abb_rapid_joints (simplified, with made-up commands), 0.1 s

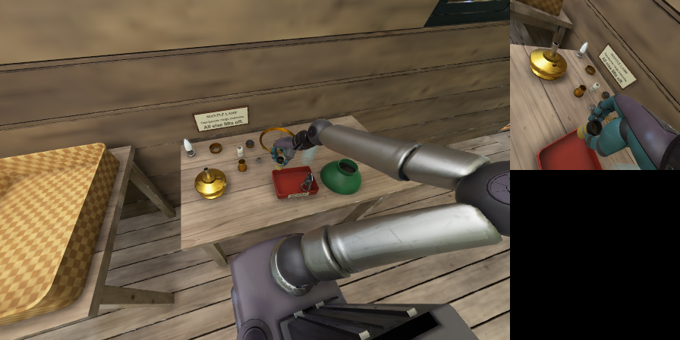R joints 101 40 90 120 -23 34 -32, 431 -107 194, 0 1 -100, 89 46 0, 22, tips 15 27 124, 24 64 125, 6 64 126, -10 43 56, -22 42 51. Torso joints 591. Base. Head -17 52. Camera 12 130 730, 59 -18 -79, -29 -96 0
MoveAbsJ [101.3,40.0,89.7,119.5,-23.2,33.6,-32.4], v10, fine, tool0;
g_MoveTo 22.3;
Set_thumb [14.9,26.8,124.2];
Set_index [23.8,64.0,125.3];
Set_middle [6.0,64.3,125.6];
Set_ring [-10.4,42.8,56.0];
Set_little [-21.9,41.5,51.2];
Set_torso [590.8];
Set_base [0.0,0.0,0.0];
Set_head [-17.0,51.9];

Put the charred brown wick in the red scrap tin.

MoveAbsJ [105.2,41.4,84.4,120.1,-25.3,30.7,-33.5], v300, fine, tool0;
g_MoveTo 7.6;
Set_thumb [16.2,38.6,121.3];
Set_index [22.8,57.5,123.6];
Set_middle [5.9,57.6,123.3];
Set_ring [-10.6,43.0,55.6];
Set_little [-21.3,41.0,51.5];
Set_head [-16.9,51.8];
